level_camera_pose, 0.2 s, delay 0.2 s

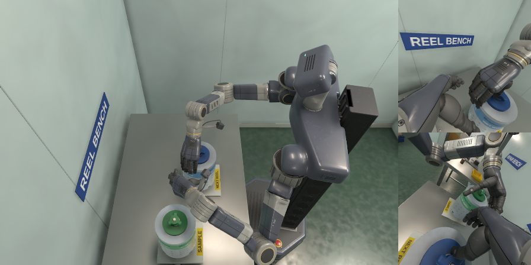R -15 1033 626, 0 100 1, -17 1 -98, 64, tips 21 8 125, 21 86 126, 4 87 125, -13 87 122, -27 89 109. L -38 998 543, 24 70 67, 94 0 -34, 96, tips 15 14 122, 21 -107 123, 4 -108 124, -12 -107 121, -28 -104 103. Base. Camera 1311, 0 79 61, 100 0 0
R496758406500600501483501402064t500500500i500500500m500500500r500500500l500500500 L491749386524570567594500466096t500500500i500500500m500500500r500500500l500500500 B500500500

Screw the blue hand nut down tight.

R495759418500600501482501402063t492501499 L490750386524570567594500466096t500501500l500498499
